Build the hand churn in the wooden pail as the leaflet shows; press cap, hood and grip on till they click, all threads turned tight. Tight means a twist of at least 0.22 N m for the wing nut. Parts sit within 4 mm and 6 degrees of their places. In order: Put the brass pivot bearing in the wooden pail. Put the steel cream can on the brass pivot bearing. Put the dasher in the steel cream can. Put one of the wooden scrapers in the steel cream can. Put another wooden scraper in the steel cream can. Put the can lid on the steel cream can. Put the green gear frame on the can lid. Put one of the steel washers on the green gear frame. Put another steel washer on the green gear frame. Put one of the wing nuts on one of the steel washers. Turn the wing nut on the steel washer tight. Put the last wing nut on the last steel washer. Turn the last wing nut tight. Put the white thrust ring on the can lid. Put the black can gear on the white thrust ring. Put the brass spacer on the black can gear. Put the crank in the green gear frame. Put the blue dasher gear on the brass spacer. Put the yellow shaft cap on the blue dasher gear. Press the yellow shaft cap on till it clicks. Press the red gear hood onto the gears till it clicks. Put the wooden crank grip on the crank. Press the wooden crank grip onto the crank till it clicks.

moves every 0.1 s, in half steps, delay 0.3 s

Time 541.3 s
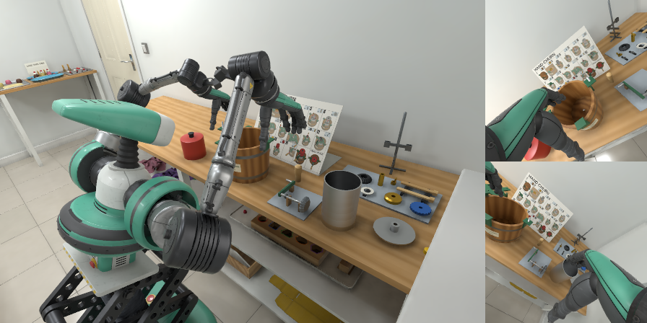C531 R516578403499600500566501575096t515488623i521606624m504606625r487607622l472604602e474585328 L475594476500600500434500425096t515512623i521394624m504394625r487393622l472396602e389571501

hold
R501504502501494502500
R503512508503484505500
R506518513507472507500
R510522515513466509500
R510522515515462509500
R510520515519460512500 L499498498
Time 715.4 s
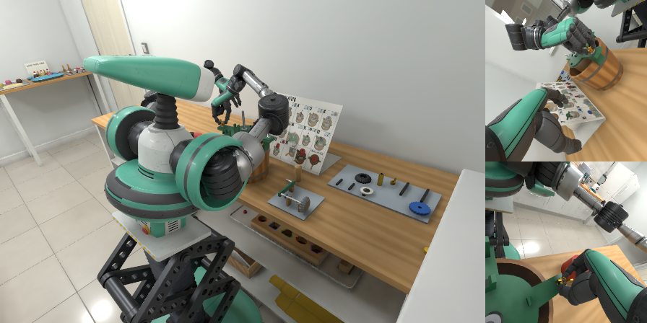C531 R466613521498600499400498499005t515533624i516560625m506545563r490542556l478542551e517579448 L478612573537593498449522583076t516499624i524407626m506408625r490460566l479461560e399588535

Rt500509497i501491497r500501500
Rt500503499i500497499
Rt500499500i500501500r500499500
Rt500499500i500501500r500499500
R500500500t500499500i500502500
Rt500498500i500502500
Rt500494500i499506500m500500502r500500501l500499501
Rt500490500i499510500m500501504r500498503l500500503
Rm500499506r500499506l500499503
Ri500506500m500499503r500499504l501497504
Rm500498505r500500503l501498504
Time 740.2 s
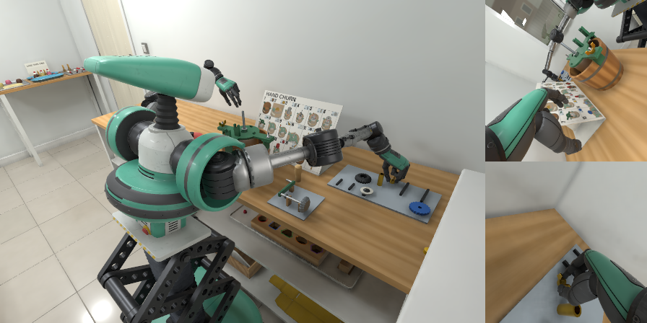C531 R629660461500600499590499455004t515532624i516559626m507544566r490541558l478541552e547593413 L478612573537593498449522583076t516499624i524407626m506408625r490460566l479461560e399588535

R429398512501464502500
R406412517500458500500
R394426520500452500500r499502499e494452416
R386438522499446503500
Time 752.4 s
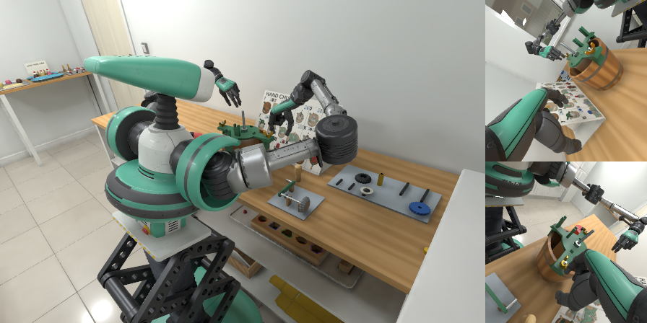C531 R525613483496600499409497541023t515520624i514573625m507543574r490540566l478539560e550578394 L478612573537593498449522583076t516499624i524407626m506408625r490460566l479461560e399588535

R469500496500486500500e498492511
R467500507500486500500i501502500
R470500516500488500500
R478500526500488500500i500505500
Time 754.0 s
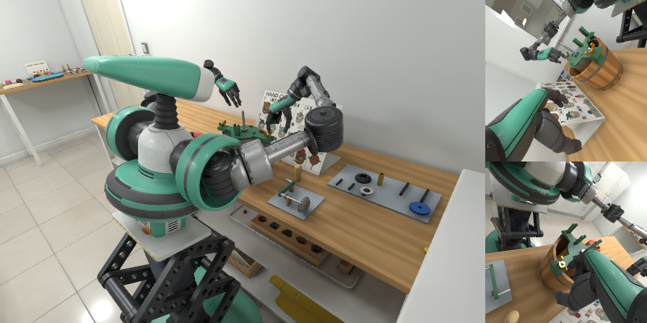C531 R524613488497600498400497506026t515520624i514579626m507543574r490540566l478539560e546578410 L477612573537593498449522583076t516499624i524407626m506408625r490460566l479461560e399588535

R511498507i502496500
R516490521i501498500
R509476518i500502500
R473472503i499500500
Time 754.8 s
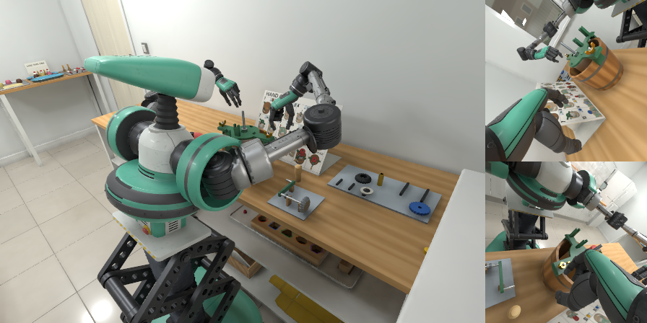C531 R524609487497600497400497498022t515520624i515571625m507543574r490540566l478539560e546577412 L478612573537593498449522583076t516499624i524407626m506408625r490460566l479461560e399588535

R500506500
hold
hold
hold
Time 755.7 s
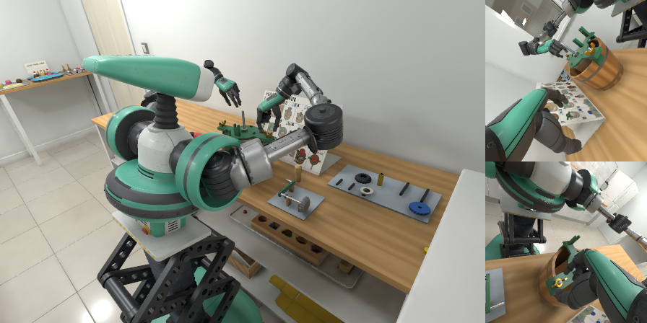C531 R514610486497600498400497497019t515523624i515570626m506543574r490540566l479539560e546576410 L478612573537593498449522583076t516499624i524407626m506408625r490460566l479461560e399588535

hold
hold
Rt500503501i500497501
Ri500496500
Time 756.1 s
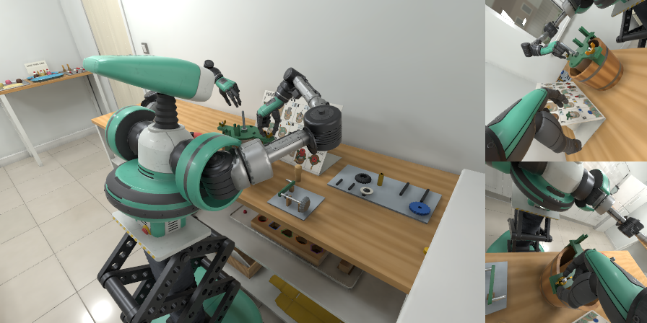C531 R514614486500600499401500488011t515528624i515565625m506543573r490540565l478539559e546577412 L478612573537593498449522583076t516499624i524407626m506408625r490460566l479461560e399588535

Rt500504500i500495500
Rt500505500i500494500
Rt500505500i500495500
Ri500500499
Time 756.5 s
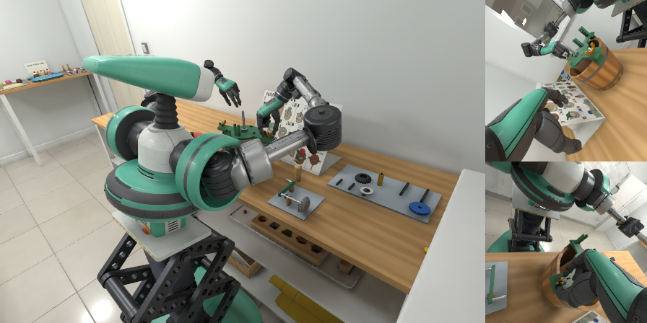C531 R514614486500600499401500488011t515528624i516565626m506543574r490540566l478539560e546577412 L478612573537593498449522583076t516499624i524407626m506408625r490460566l479461560e399588535

Rt500501500i501496499
Rt500505498i501491498m500500499r500500499l501500499
R500500500500498500500t501510496i502486496m500500497r500500497l501500497
Rt501512496i502484495
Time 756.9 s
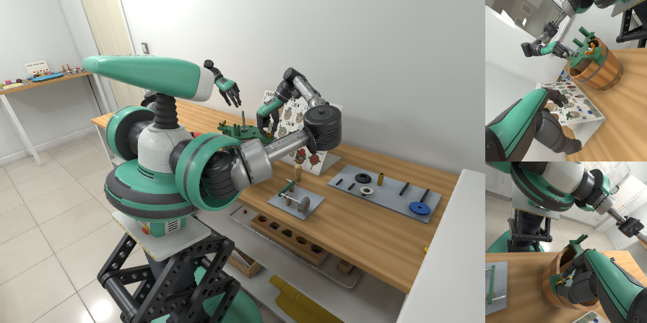C531 R514614486500600499401500488006t515532625i515563626m506543574r490540566l478539560e546577412 L477612573537593498449522583076t516499624i524407626m506408625r490460566l479461560e399588535

Rm500500497r500500497l501500497
Rm500500497r500500497l501501497
R501500497m500500497r500500497
Rm500500497r500500497l500500498
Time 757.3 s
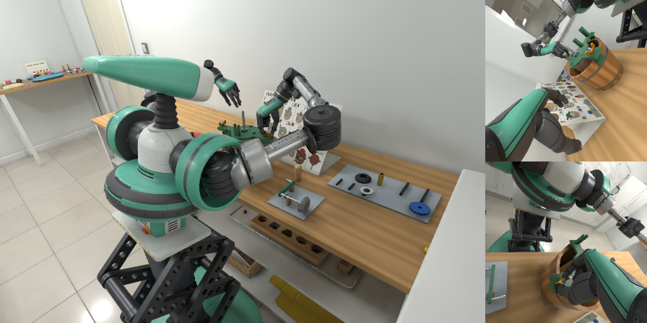C531 R514615486500600499401500487004t515533624i515561626m506543572r490540563l479539557e546577412 L477612573537593498449522583076t516499624i524407626m506408625r490460566l479461560e399588535

Rm500500497r500500497l500500498
R502500499500512500500
R502500496500530500500m500500497r500501498l500501498
R504500495502546499500e513492454
R502500496502550499500m500500497r500501499l500501499
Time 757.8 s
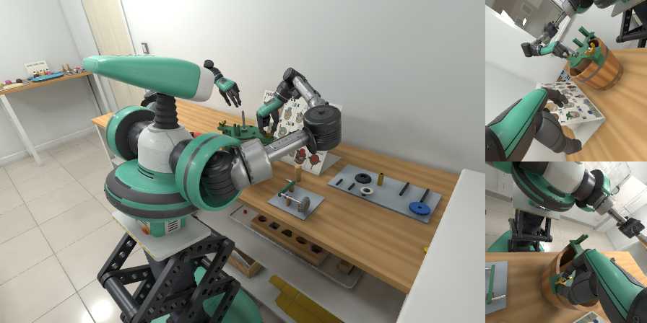C531 R513615486500600499401500487004t515533624i515560626m506544568r490540559l479540554e546577412 L477612573537593498449522583076t516499624i524407626m506408625r490460566l479461560e399588535

R503500498500550500500
R503500498500550500500t504512496m500501498r499501499l500501499
R503500498500552500500
R503500498500552500500e504490455
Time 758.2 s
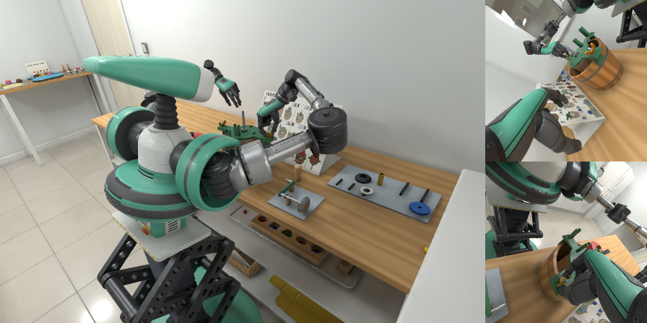C531 R514615486500600499401500513004t513533624i515561626m506544565r490541557l479541552e548577404 L477612573537593498449522583076t516499624i524407626m506408625r490460566l479461560e399588535

R503500498500550500500t505512497r500502499
R503500498502550499500
R503500498502552499500e498486456
R503500498500552500500
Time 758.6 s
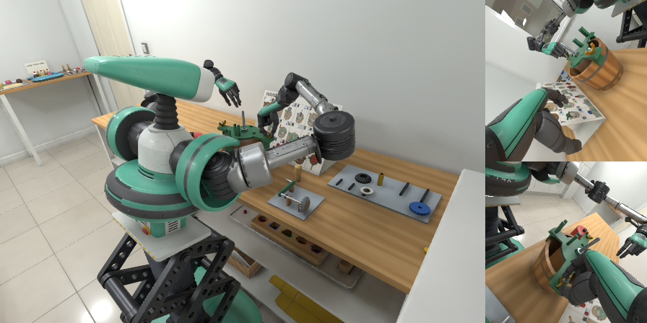C531 R514615486500600499412501547004t513534624i515561626m506545563r490541557l478542551e549576396 L477612573537593498449522583076t516499624i524407626m506408625r490460566l479461560e399588535

R503500498500550500500
R503500498500550500500
R502500496502552499500e491474470
R502500496502552499500
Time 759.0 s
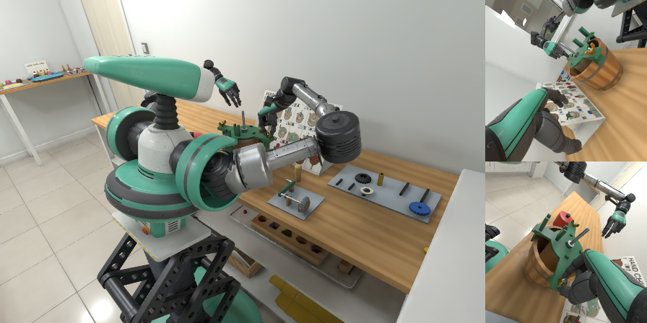C531 R514615485500600499433501574004t514534624i516561626m506545563r490543556l478542551e549573388 L477612573537593498449522583076t516499624i524407626m506408625r490460566l479461560e399588535

R503500498500552500500
R503500498500552500500t507511496i502486495
R503500498500544500500
R503500498500532500500t508512496i501485495
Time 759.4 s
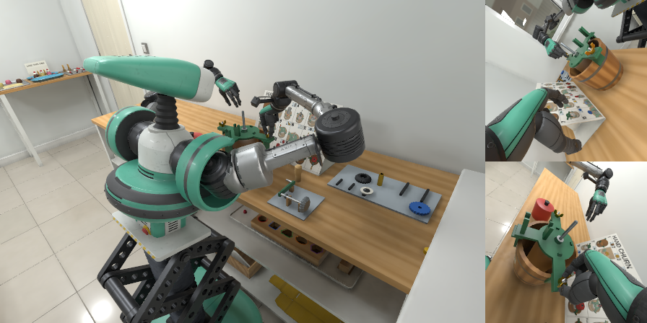C531 R514615485500600499458501591004t513534624i516561626m506545563r490543556l478542551e548569383 L477612573537593498449522583076t516499624i524407626m506408625r490460566l479461560e399588535

R502500496500524500500
R502500496499520498500
R505500497499518498500
R505500497499518498500t510513497i502486496
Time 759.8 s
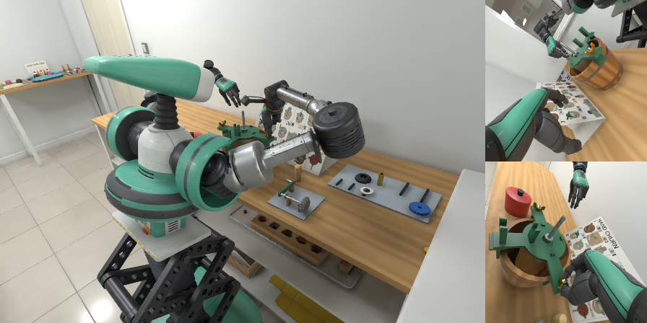C531 R514615485500600499490501599004t512534624i516560626m506545563r490543556l478542551e546565382 L477612573537593498449522583076t516499624i524407626m506408625r490460566l479461560e399588535

R505500497500518500500e493484500
R505500497500520500500
R502500499500496500500
hold
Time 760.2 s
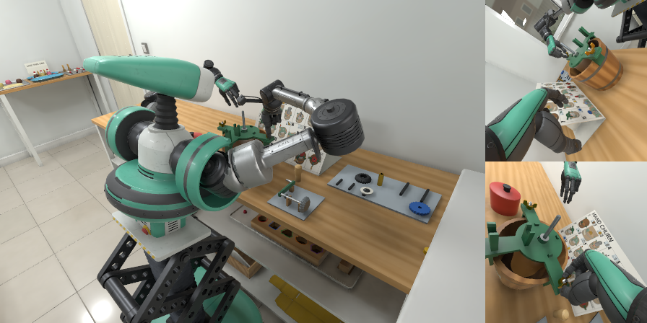C531 R513615485500600499502501600004t512534624i516560626m506545563r490543556l478542551e546564382 L477612573537593498449522583076t516499624i524407626m506408625r490460566l479461560e399588535

hold
hold
R501500497
R501500497500498500500t507509497i501490497
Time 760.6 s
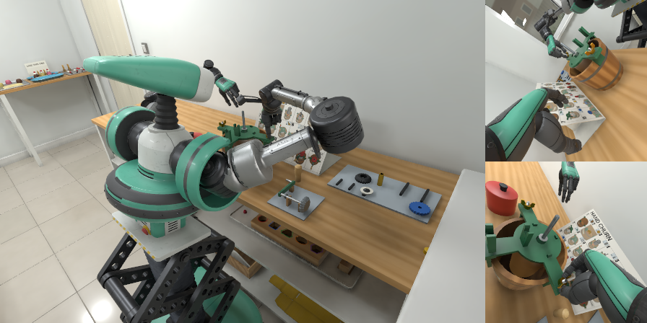C531 R514615485500600499502501600004t512533624i516560626m506545563r490543556l478542551e545563382 L477612573537593498449522583076t516499624i524407626m506408625r490460566l479461560e399588535

R501500497500488500500t501502500i500498500
R502500499500478500500t500499500i500501500
R502500499500472500500t500498500i500501500
R502494499500474500500t500498500i500502500
R500474500500484500500t500497500i500502500
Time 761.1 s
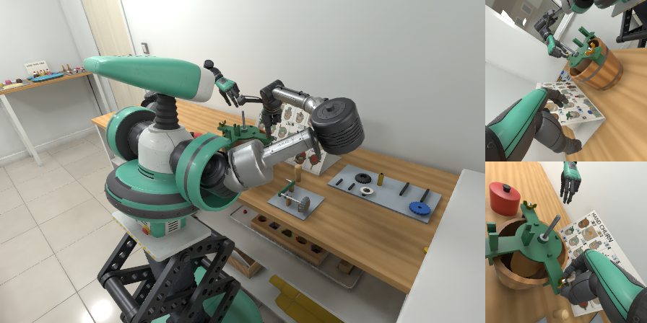C531 R514615485500600499498501600005t512533624i516561626m506545563r490543556l478542551e546563382 L478612573537593498449522583076t516499624i524407626m506408625r490460566l479461560e399588535

R505454497t500497500i499502499
R522446493499502503500t501492500i499508499m500500502r500499502l500499501
R546456487499506506500t502488500i499512499m500499507r500498506l500498505
R582480479499510510500t502484500i500515500m500499505r500499504l500499504
